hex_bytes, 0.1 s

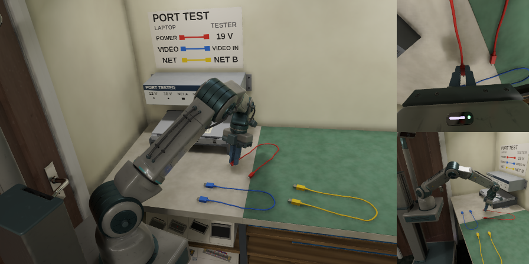R 69 740 1062, -20 95 -23, 74 0 -67, 11. Camera 781, -5 49 87, 100 9 0

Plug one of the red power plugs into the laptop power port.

78B79277186880793BFF6
